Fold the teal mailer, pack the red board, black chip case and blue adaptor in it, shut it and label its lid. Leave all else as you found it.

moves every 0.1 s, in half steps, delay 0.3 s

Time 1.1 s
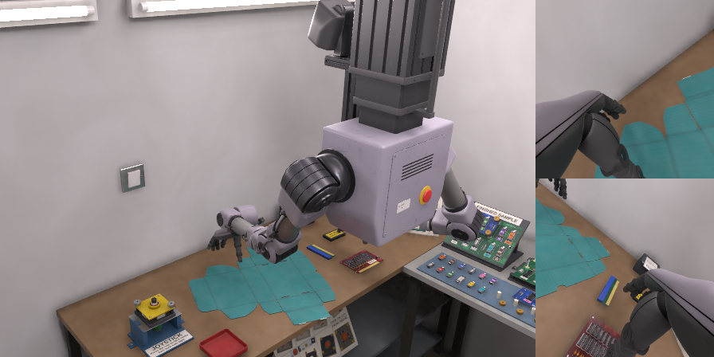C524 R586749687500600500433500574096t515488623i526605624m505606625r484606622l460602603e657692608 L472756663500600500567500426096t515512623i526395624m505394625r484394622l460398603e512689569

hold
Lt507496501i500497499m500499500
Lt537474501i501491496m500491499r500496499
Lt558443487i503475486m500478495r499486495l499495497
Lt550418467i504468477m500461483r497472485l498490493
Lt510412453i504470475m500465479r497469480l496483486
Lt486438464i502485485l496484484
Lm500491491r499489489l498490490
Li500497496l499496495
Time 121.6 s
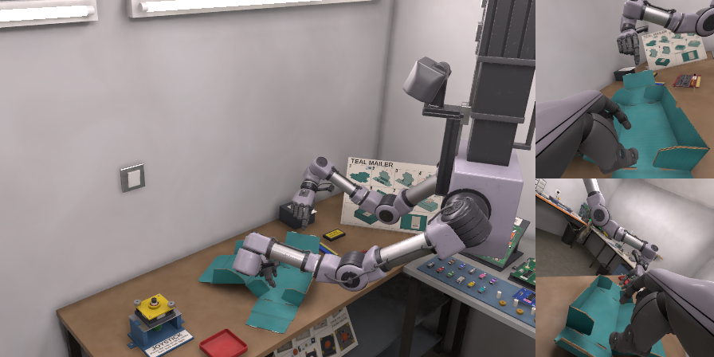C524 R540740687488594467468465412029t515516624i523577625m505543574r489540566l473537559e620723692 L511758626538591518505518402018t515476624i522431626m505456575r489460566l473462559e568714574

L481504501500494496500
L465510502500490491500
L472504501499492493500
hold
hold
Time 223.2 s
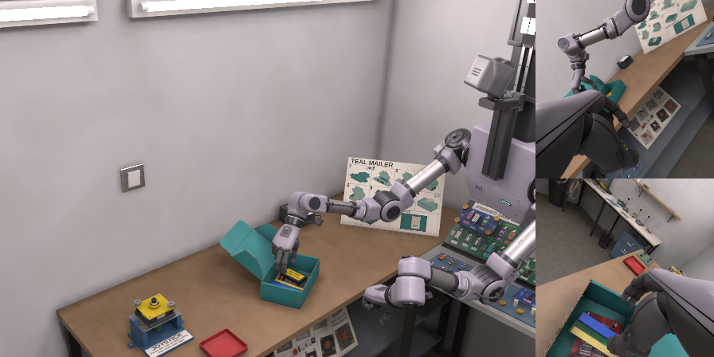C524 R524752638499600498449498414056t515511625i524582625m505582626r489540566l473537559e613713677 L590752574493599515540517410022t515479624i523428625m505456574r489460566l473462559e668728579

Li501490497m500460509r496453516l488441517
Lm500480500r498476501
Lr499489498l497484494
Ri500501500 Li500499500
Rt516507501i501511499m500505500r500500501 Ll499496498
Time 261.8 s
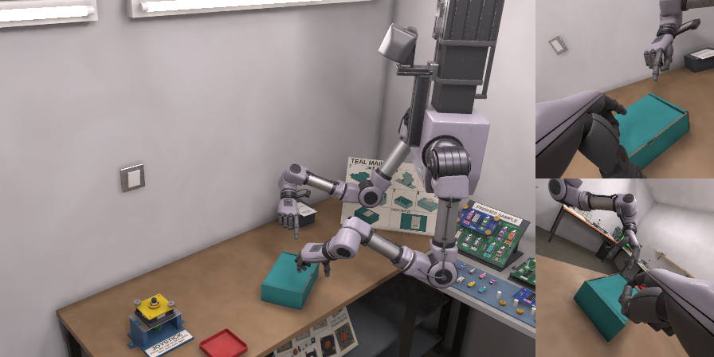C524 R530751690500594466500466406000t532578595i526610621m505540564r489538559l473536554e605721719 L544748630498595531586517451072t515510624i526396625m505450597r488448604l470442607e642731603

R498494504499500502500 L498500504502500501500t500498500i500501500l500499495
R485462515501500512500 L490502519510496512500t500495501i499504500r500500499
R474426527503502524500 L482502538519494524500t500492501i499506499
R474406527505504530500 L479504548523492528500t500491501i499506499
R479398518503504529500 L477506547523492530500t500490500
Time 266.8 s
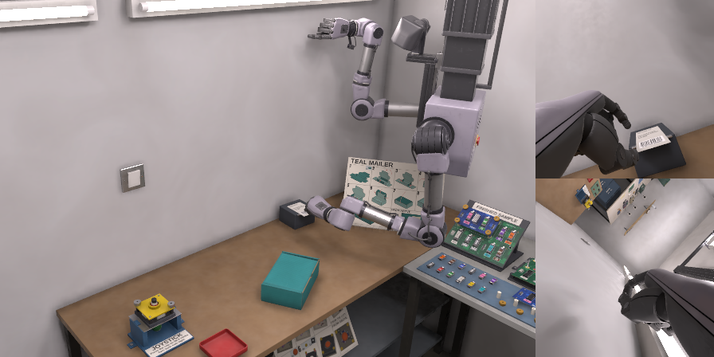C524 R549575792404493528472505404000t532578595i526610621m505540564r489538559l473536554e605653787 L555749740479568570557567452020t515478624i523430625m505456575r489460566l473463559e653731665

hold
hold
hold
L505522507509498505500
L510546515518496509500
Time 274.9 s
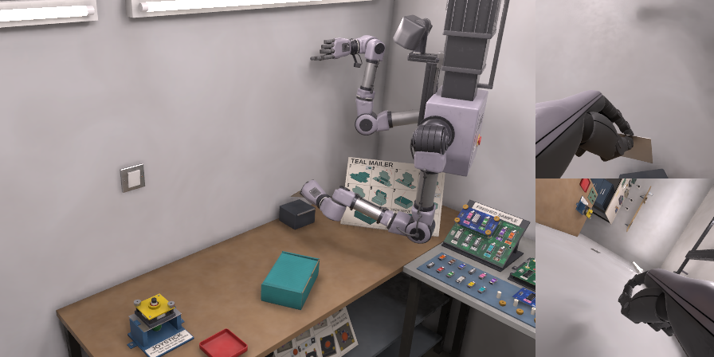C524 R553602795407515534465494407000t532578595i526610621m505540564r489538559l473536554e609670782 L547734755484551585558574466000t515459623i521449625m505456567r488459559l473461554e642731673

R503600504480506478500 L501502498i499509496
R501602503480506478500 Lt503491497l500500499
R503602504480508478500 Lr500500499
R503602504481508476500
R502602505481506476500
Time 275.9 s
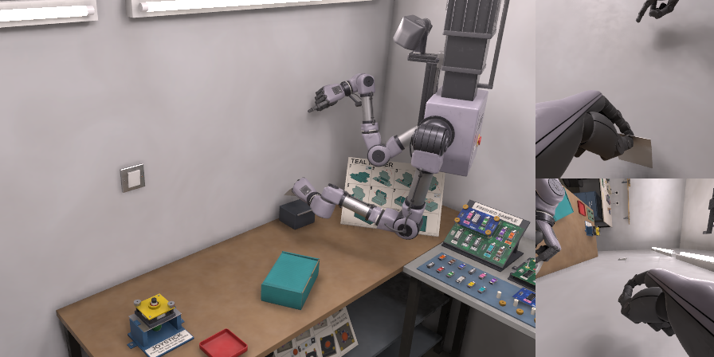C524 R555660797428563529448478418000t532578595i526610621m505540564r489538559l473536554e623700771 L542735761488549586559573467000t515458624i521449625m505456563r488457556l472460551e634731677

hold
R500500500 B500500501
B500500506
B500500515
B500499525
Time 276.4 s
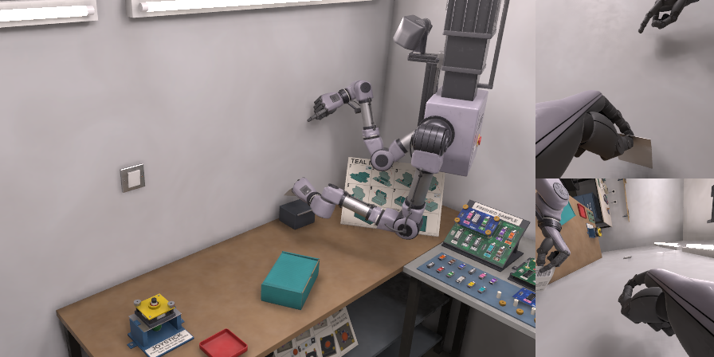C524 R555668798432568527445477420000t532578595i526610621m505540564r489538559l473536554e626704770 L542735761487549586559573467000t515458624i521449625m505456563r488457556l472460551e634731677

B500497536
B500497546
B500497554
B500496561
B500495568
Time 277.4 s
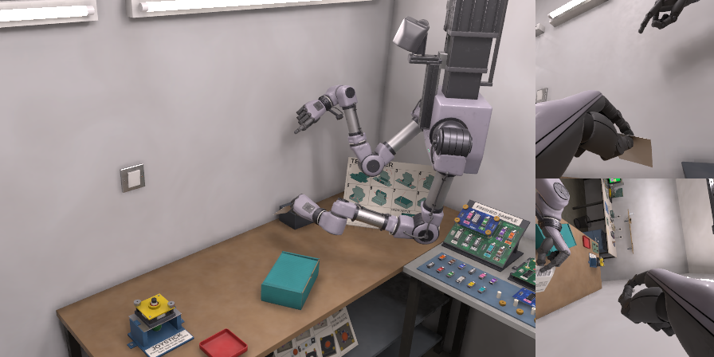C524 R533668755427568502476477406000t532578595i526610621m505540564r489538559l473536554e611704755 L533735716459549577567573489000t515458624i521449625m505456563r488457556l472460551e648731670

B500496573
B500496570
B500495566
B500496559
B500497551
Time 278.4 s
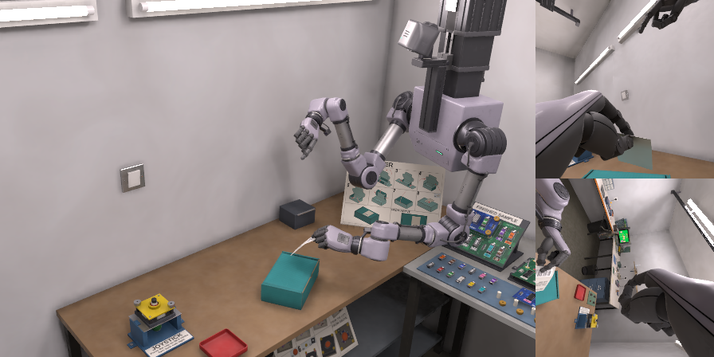C524 R530668688434568468523477405000t532578595i526610621m505540564r489538559l473536554e598704723 L548735654428549549564573521000t515458624i521449625m505456563r488457556l472460551e672731666

hold
R495546502502502488500 L470506493504502500500
R489590503504504475500 L439512488509504500500
R487606502503506472500 L427512484512504499500
R488608505503506472500 L433512485512504499500
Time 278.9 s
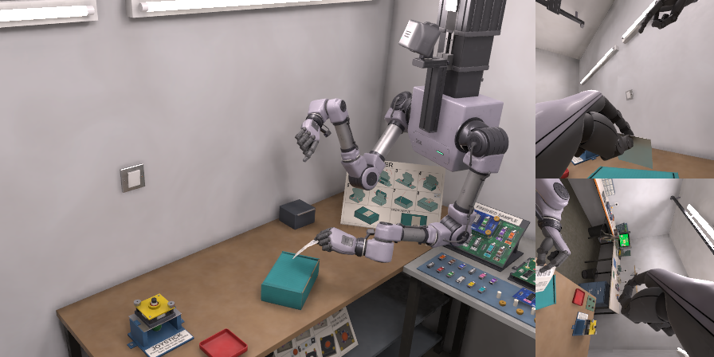C524 R530669685436569466525477406000t532578595i526610621m505540564r489538559l473536554e598704721 L549735651427549547564573523000t515458624i521449625m505456563r488457556l472460551e673731667

R488606505503506472500 L463510489
R486606504503506470500
R489606503503506470500
R488608505503506472500
R486608504503506472500
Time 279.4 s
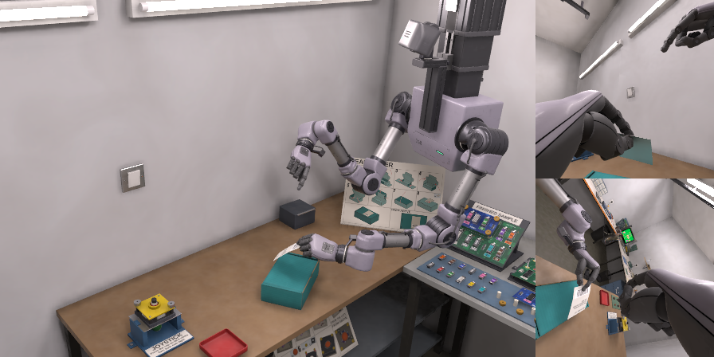C524 R528696686453583471514475404000t532578595i526610621m505540564r489538559l473536554e603713731 L534738648428545554565571527000t515458624i521449625m505456563r488457556l472460551e659727658

R486608504503506472500
R488606505503504472500 Lt504491496m500499499
R489606503503504472500
R486608504503506472500
R487600502504506475500
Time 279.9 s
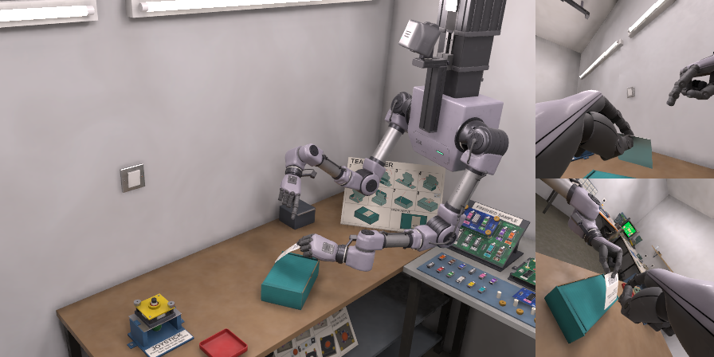C524 R525729687479595476501476403000t532578595i526610621m505540564r489538559l473536554e604718741 L534738648428545553565571527000t515458624i521449625m505456563r488457556l472460551e659727658

R494562503502504483500 Lt503494499i499506498
R497516501 Lt503497500i500503499m500501501r500500501l500500501
R500500500 Lm500501503r500501502l500500502
L500500500r500501503l500501502
Lm500500503l500501502
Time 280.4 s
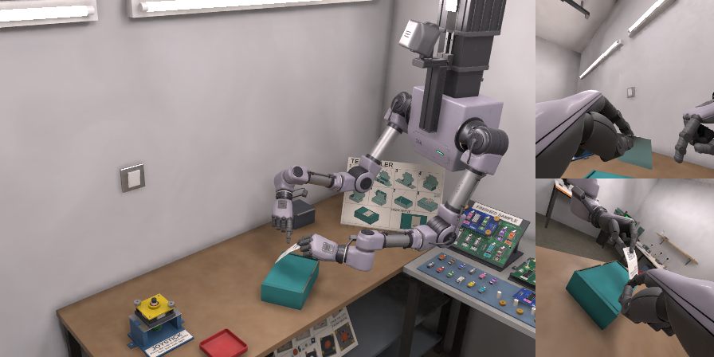C524 R523752688499598479492479403000t532578595i526610621m505540564r489538559l473536554e599717745 L534738648428545553565571527000t515458623i521449625m505455562r488457556l472460551e659727658

R500500500
L499500502
hold
hold
hold
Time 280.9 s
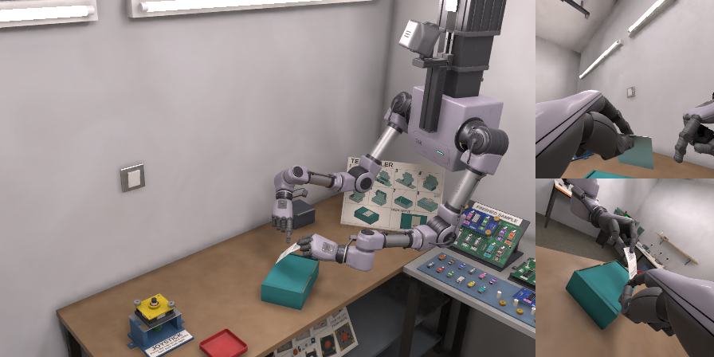C524 R523752688499598479492479403000t532578595i526610621m505540564r489538559l473536554e599717745 L534738648428545553565571527000t516459624i521449625m505455566r488458559l473461553e659727658

L495520504500510500500
L493536505500518500500
L496532500500512500500t502496498
L501524498t502495498i500506498
L507524499t502497499i500504499
L511524497
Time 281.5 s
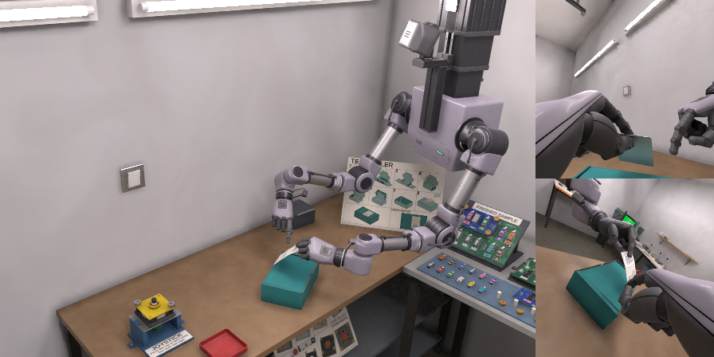C524 R523752688499598479492479403000t532578595i526610621m505540564r489538559l473536554e599717745 L533742649432545558566571523000t516459624i521449625m505455567r488458559l473461554e656726654

L514522494
L516524495
L514526494
R498502495 L512526495
R488506471 L509526496
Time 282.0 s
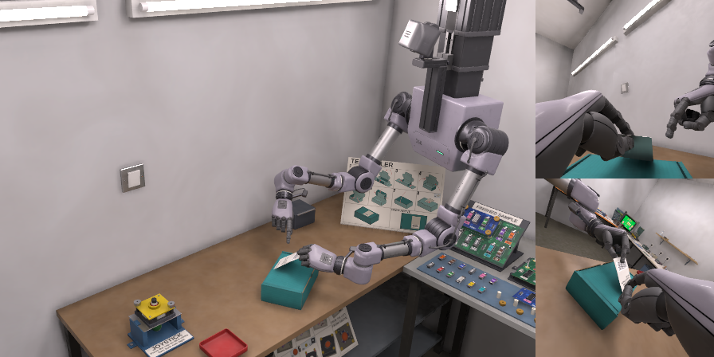C524 R523752688499598479492479403000t532578595i526610621m505540564r489538559l473536554e599717745 L535748648433545559567571522000t516460624i521449625m505455567r488458559l473461554e657726651

R480510444 L507526495
R475512432 L506526494
R477516433 L505526496
R487530452 L503516499
R496542469
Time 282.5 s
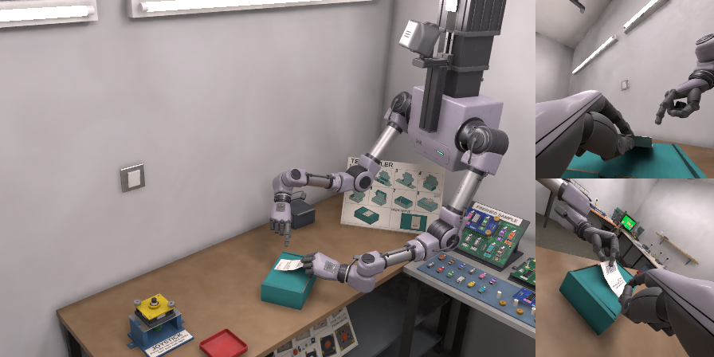C524 R521754682499598479492479403000t532578595i526610621m505540564r489538559l473536554e597713740 L538756647433545559567571522000t516460624i521449625m505455567r488458559l473461554e658726648

R501540485
R500528496 L500500500t501496499
R500522500
R499520502
R500520500
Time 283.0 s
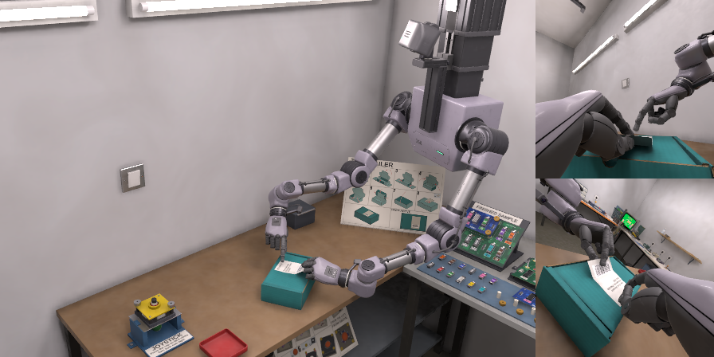C524 R518761671499598479492479403000t532578595i526610621m505540564r489538559l473536554e591705732 L539759647433545559567571522000t516460624i521449625m505455567r488458559l473461554e657725647

R500522500
Ri500497501
R504516502504502500500
hold
hold
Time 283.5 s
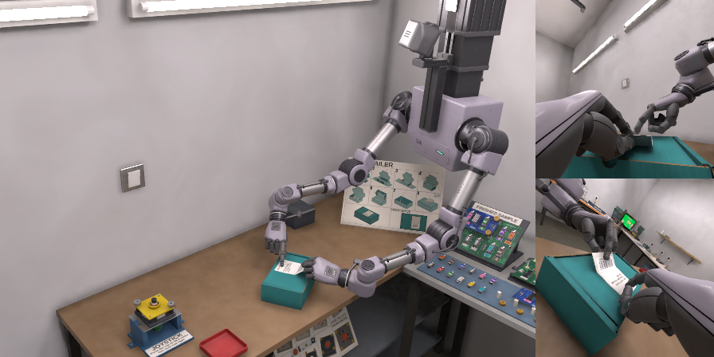C524 R517766670499597477493477403000t532578595i527614620m505540564r489538559l473536554e589704733 L539759647433545559567571522000t515459624i521449625m505455567r488458559l473461554e657725647

R504516502 L500494500t501497499i500502499
R504518502i499494503 L500488500t500499500i500501500
L504486497t501500500i500499500
R504516500i499492503 L509486496t501500500
Ri499490504 L516488495t502500499i500498500
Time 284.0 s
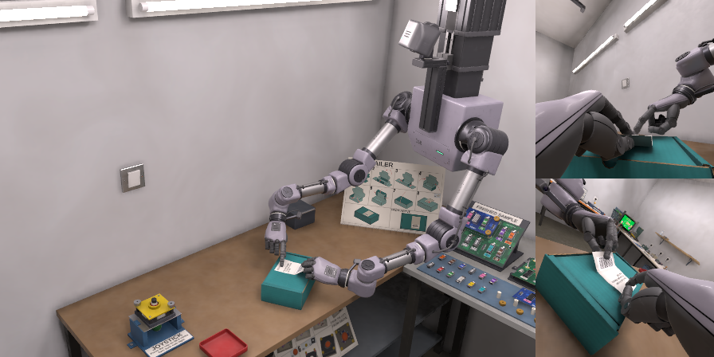C524 R517767670498597476493476403000t532578595i527615619m505540564r489538559l473536554e589704733 L539759647433545559567571522000t515460624i521449625m505455567r488458559l473461554e657725647

Ri499487506 L523492494i500498500
Ri498484506 L532492490t503500499i500496500
L539494487498502499500t504504499i501492500m500501502r500501502l500501502
Ri498480507 L535492485492502494500t504506499i501492500m500501505r500501504l500501504
Ri498481507 L527486487484502487500t504505499m500500505r500501505l500501504
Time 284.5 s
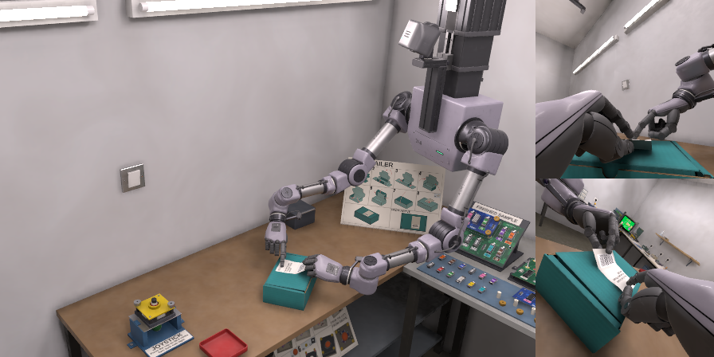C524 R517767670498597476493476403000t532578595i527619617m505540564r489538559l473536554e589704733 L541756646433545559567571522000t513464625i521448625m505455567r488458559l473461554e660726648

Ri498481507 L514480491479502484500t502505499m500500505r500501505l500500503
Ri498480507 L496478498479500484500t500503500l500500502
R504518509i498481506 L477476506487500491500
Ri498480506 L463478514m500500501
L452488518t499499501l500500501
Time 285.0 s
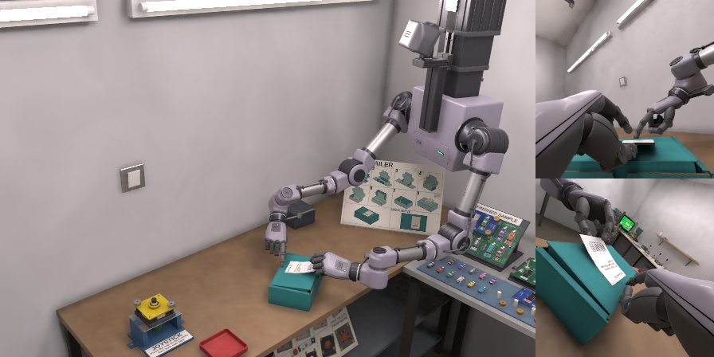C524 R517767669498597476492476403000t532578595i527616619m505540564r489538559l473536554e589704733 L548753642438556554572568513009t517471623i522439625m505456572r489459564l473462558e667729650

Ri498479506 L450502521
Ri498479506 L448510522t499498501
Ri498478506 L448514522
Ri498477506 L456528520t499499500
L467538514t499499500
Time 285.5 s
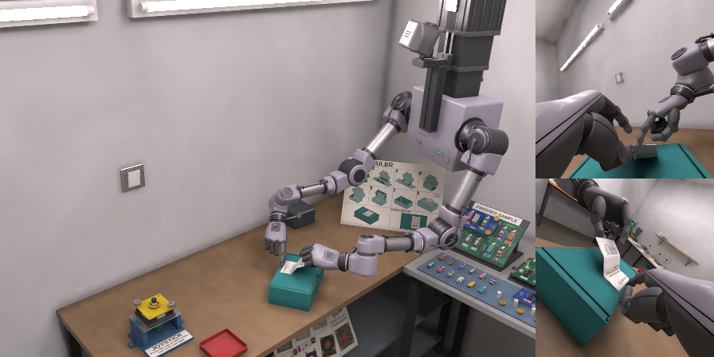C524 R517767669498597476492475403000t532578595i527614620m505540564r489538559l473536554e589704733 L537749645440562551575565509009t516471624i522439625m505456574r489460566l473462560e657726654

Ri498477506 L483532507
Ri498476506 L495522504
L504516502
Ri497475507 L504514502t499500500
Lt498502500
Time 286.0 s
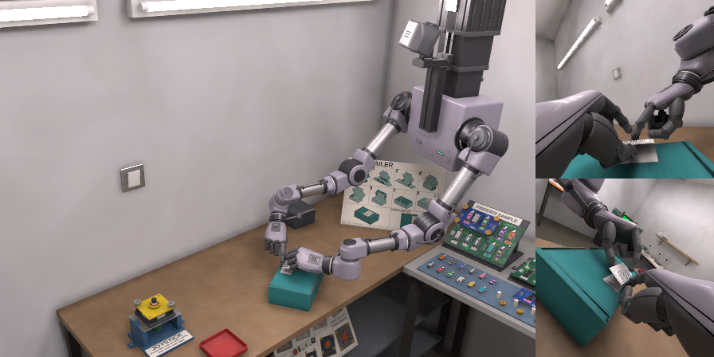C524 R517766669498597476492475403000t532578595i527613620m505540564r489538559l473536554e589704733 L526756650440561551575566509008t515470625i522439625m505456574r489460566l473462560e646721653

Ri497474506
Ri498475506 Lt496505501
hold
L505506503t495506501
L516506499t495507501
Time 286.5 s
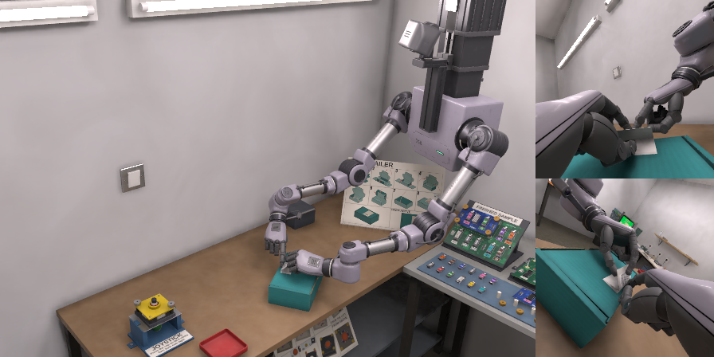C524 R517766669498597475492475403000t532578595i527612621m505540564r489538559l473536554e589704733 L527758649440562551575565509004t517466624i522439625m505456574r489460566l473462560e645721652

Ri497475505 L531506494
L541506488t495509501
L540508489
Ri497475505 L539508491t497510502
R508520515 L538508493t500504501i500501500
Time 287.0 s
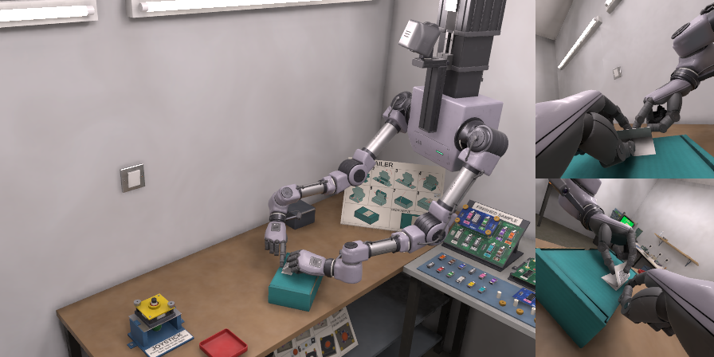C524 R517766669498597475493475403000t532578595i527611621m505540564r489538559l473536554e589704732 L529758648440561551575566510004t515466623i522439625m505456574r489460566l473462560e648722652

R517510511 L527512496t502498500i500505499m500500499r500500499l500500499
R528502506 L513512500t502492498i499510497m500500497r500500497l500500497
R536504501 L505508503t501502501i500498501m500500501r500500501l500501500
R538510497i498480503 Lm500500501l500500501
R538514497 Lm500500502r500500502
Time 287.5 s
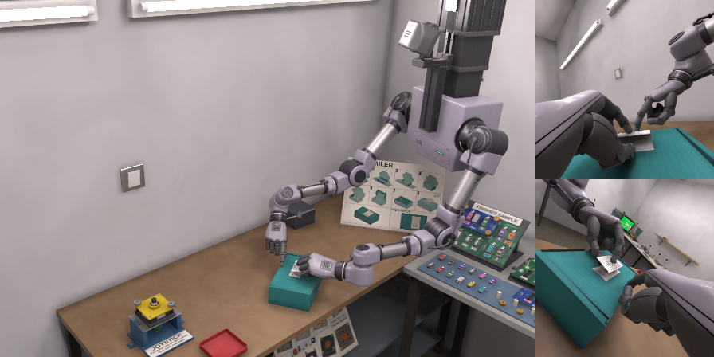C524 R518765669498597476492476403000t532578595i526607622m505540564r489538559l473536554e591705732 L537759645440562551575566510004t514467624i522440625m505456574r489460565l473462560e656726652

R539516496i499489501 Lt499506501i500498500
R530518500i499493501 Lt499506501
Ri500497500
Ri500499500 Lt499507502
Ri500499500 Lt499507502
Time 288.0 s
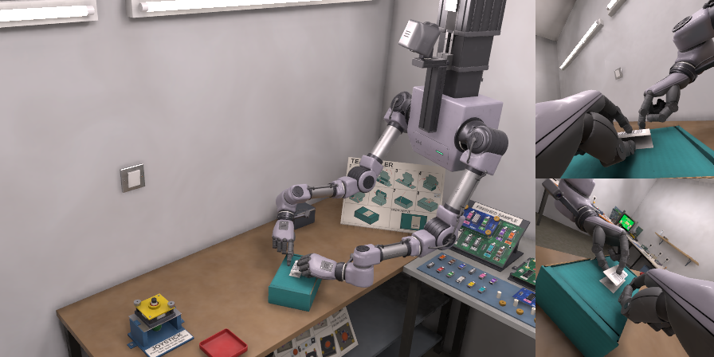C524 R525763667497597477491477403000t532578595i525592626m505540564r489538559l473536554e600711731 L537759646440561551575566509003t516465624i522438626m505456574r489460566l473462560e656726651

R512514502i500502500 Lt499508502
R512496502i500503500 Lt498508502
R510476503i500504500 Lt498509502
R500456521i501509498 L504500502
R493448544i501510497 L502494501t498511502
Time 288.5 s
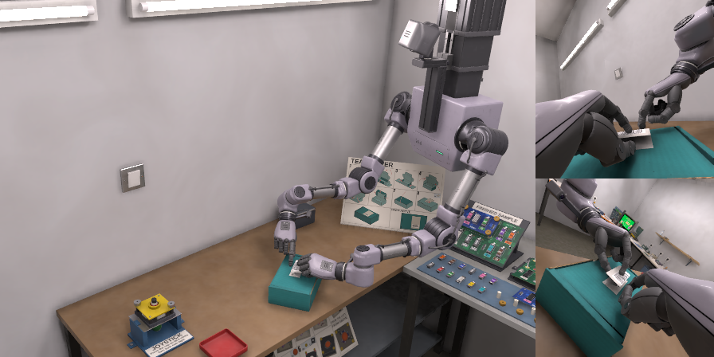C524 R526764667498597477491477403000t532578595i525595625m505540564r489538559l473536554e600712731 L537759646440561551575566509004t516466624i522438626m505456574r489460566l473462560e656726651

R490446562i501509497 L504490502
R489446569i501506498 L504488502
R488444570 L504478500t499505500
R489448567 L506470497t500499499
R495468540 L505478498t501494499
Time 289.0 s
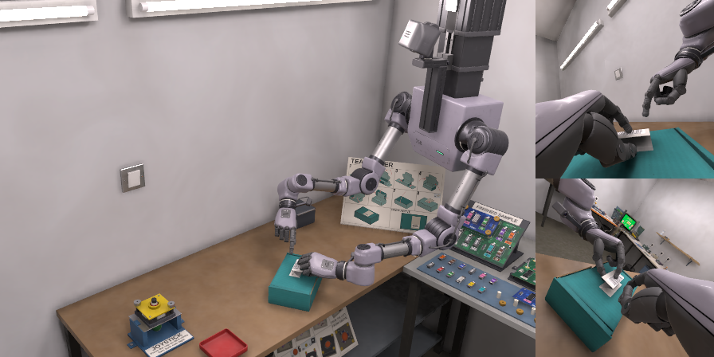C524 R526753675498598479492479403000t532578595i526607623m505540564r489538559l473536554e601714735 L538758646440562551575565509010t515471625i522438626m505456574r489460566l473462560e657726652

R498490512 L503492499
Lt501495499
hold
hold
hold
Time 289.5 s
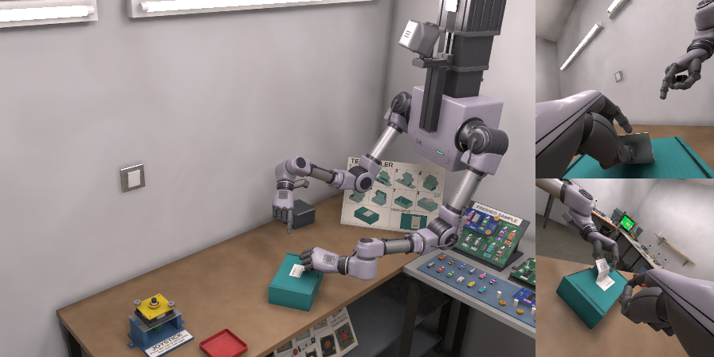C524 R524742688498598479492479403000t532578595i526610622m505540564r489538559l473536554e599716744 L539753645440562551575565510009t515471625i522438626m505456574r489460566l473462560e659727653

hold
hold
R498500499
hold
hold
hold
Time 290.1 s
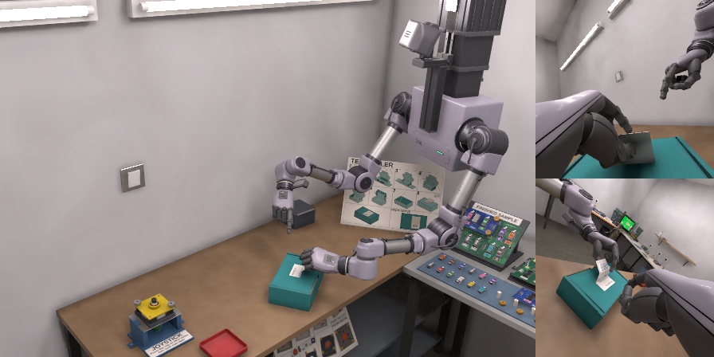C524 R524742688498598479492479402000t532578595i526610622m505540564r489538559l473536554e599716744 L539753645440562551575565509007t515469624i522438626m505456574r489460566l473462560e659727653

L529486493500496500500t500504500i500496500
L556468484500494500500t500508500i501492500
L567458481500494500500t500510500i501490500
L557452483500496500500t500511500i501489500
L549444485t500511500i501489500
L543446487t500512500i501489500
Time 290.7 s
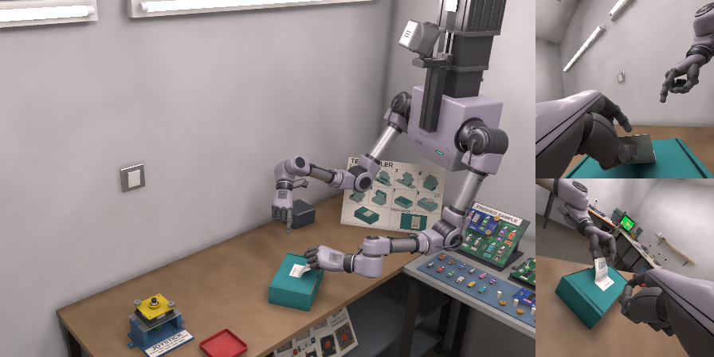C524 R523742688498598479492479403000t532578595i526610622m505540564r489538559l473536554e599716744 L543750644439562550575565511010t515471624i522436626m505456574r489460566l473462560e665729654

L527464492t500510500i501491500
L508488498
hold
hold
R529530479500498500500 L505534498497504505500t500496500i500502500
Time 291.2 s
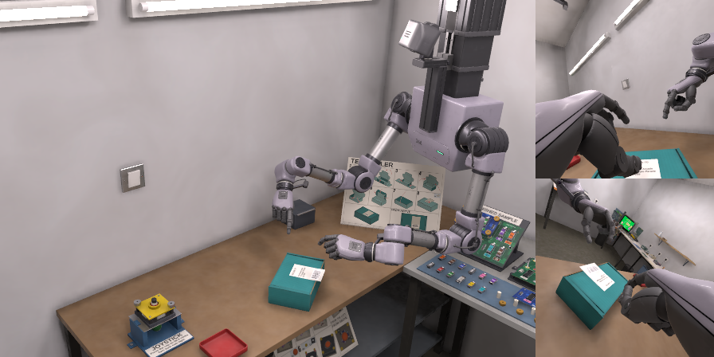C524 R524742688498598479492479403000t532578595i526610622m505540564r489538559l473536554e599716744 L558737639438562548575565513037t515489624i524418626m505456574r489460566l473462560e678731653

R556560459500496500500 L509566496493508512500t500492500i499505500
R571574452500496500500 L516580491492510516500t500489500i499509500
R562568456500496500500 L514576491492510516500t500490500i499510500
R536562474 L510576494493510514500t501500500i500503500
R511552492 L509570496493510514500t501490498i499512497m500500498r500500498l500500498
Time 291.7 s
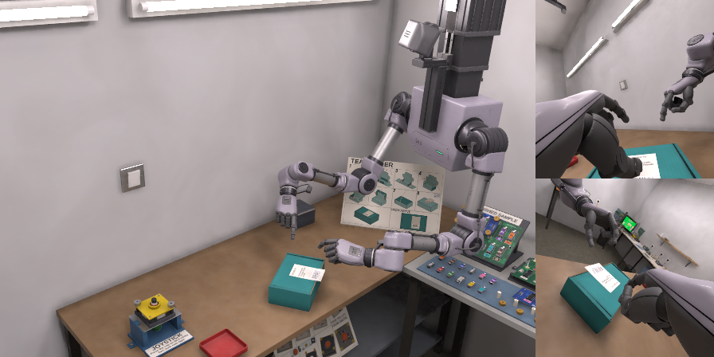C524 R527746685499598479493479402000t532578595i526610622m505540564r489538559l473536554e604718740 L558741640437561549573568510039t515490624i524417626m505456574r489460566l473462560e679730649

R499540502 L506544497t500502500i500502500m500501500r500500501l500501500
R497526501 L503514499498502504500t500498500i500502500m500500501r500500501
R500516500 Lt500497500i500503500m500500501r500500501l500500501
R500512500 Lt501483497i499516496m500500497r500500497l500499498
Lt500499501i500499501m500500499r500500499l500499500
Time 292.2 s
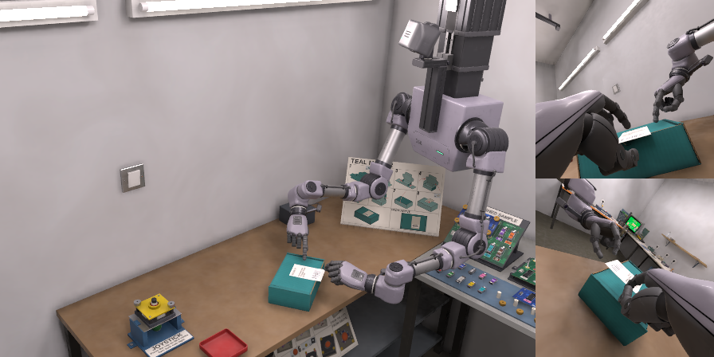C524 R538764678499598479495479402000t532578595i526610622m505540564r489538559l473536554e612721737 L561761638433555550563578499019t516477623i522431624m505457573r489460565l473462559e678728641

Lt499504501m500500501
Lr500500502
Ri500498501 Lr500500501
L498500499
Ri500497501 L486500504
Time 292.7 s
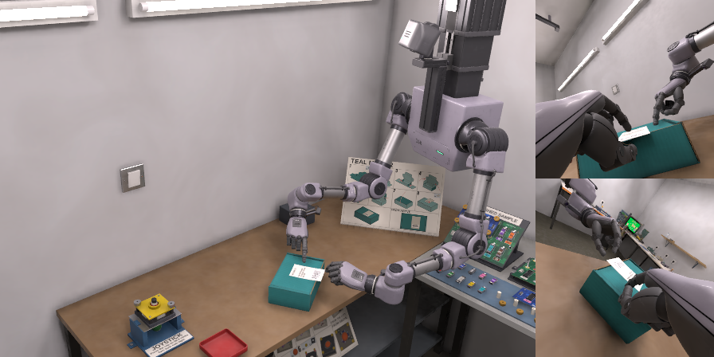C524 R537766678499598478495478403000t532578595i527612621m505540564r489538559l473536554e612721738 L561762638433555550563578498015t515474624i522432625m505457573r489460565l473462559e677728641

L473500508
Ri500497501 L472500510
Ri500497501 L477500506
L481500506500498500500
Ri500496501 L484500505
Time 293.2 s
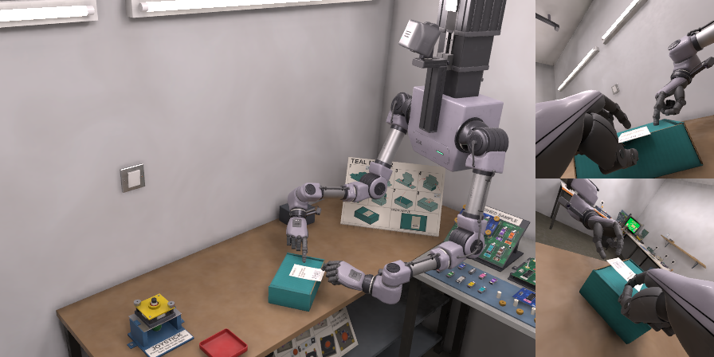C524 R537766678499598478495478403000t532578595i527611621m505540564r489538559l473536554e612721738 L558762639433555550563578499020t515477624i523429626m505457575r489460566l473462559e674728642

Ri500496502 L492502502500500500500
hold
hold
hold
hold
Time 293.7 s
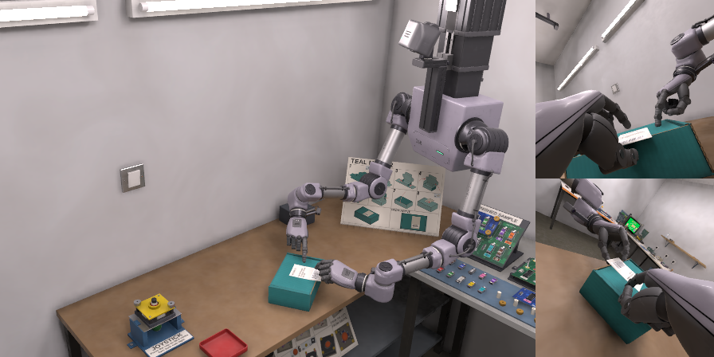C524 R537766678499598478495478403000t532578595i527611621m505540564r489538559l473536554e612721738 L553762640433555550563578499020t515477624i523429626m505457575r489460566l473462559e670728643

hold
Ri500496501
L503500499
Ri500495501
hold
Ri500495502
Ri499494502
Ri499494503 Lt500496500i499505500
Lt500494500i499506500
Ri499495502 Li499507500
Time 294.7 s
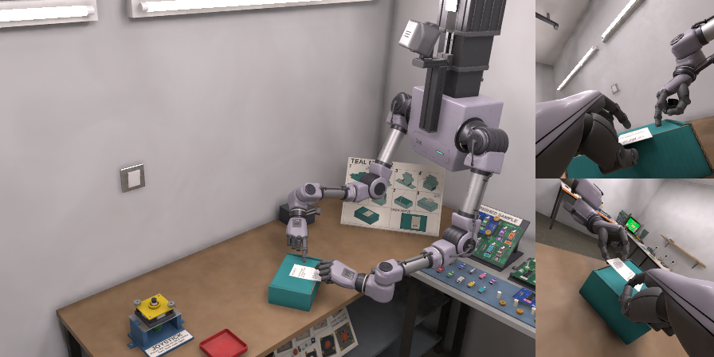C524 R537766678499598478495478403000t532578595i526610621m505540564r489538559l473536554e612721738 L553762640433555550563578499020t515477624i523429626m505457575r489460566l473462559e670728643

Lt500495500i499507499
Lt500496500i499507499
Lt500496500i499506500
Lt500496500
Lt500496500i499505500
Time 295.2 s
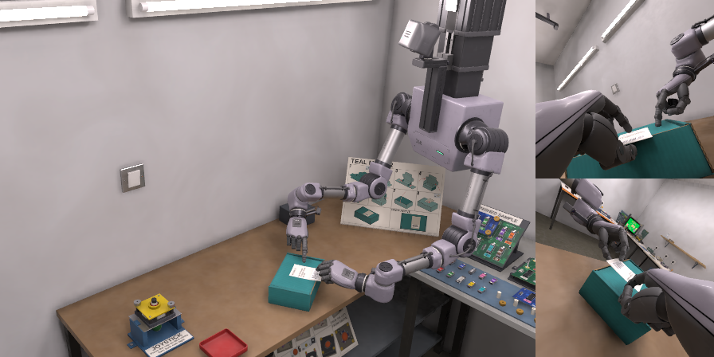C524 R537766678499597478495478403000t532578595i526610621m505540564r489538559l473536554e612721738 L553762640433555550563578499009t515471624i522438626m505457575r489460566l473462559e670728643

Lt500496500i499506500
Lt500495500i499506500
Lt500495500i500505499
Lt500495500i500503499
Lt500499499i500502499
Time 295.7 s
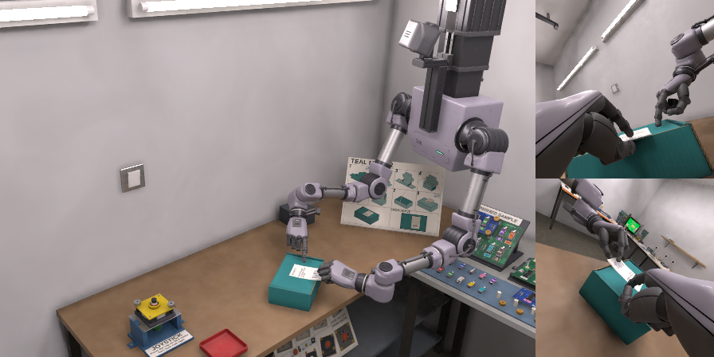C524 R537766678499597478495478403000t532578595i526610621m505540564r489538559l473536554e612721738 L553762640433555550563578499000t515465624i521446626m505457575r489460566l473462559e670728643

Ri500496502 Lt500495498i499507498m500500499r500500499
Lt501492497i499511496m500500497r500500497l500500497
Li499509496
Lm500500497r500500497
Lm500500497r500500497l500500498
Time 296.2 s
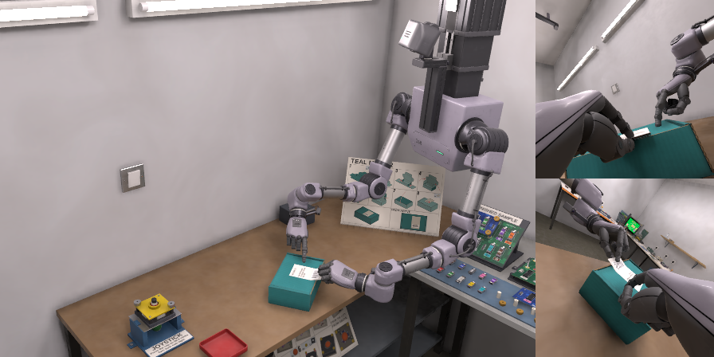C524 R537766678499597478495478403000t532578595i526610621m505540564r489538559l473536554e612721738 L553762640433555550563578499000t515462624i521449626m505457574r489460565l473462559e670728643

Li499509497m500500497l500500498
Ri500496501 L501496498m500500497r500500497l500500498
L498490499t501492497i499510496m500500497l500499498
L498484499m500500497r500499497l500499498
L497480501t501490497m500500497l500499498
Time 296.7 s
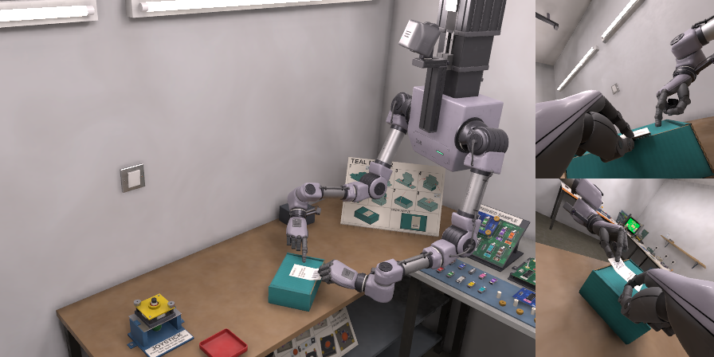C524 R537766678499597478495478403000t532578595i526610622m505540564r489538559l473536554e612721738 L553762640433555550563578499000t515461624i521450626m505457569r489460561l473462555e670728643

Ri500495502 L497480501t501492498i499508497m500500497r500499498l500499498
L496478500t501496499i500504499m500499498r500499499
L495476502m500499500r500499500l500499500
L493476501m500500502r500500501l500500501
L496482500t501494498i500505498
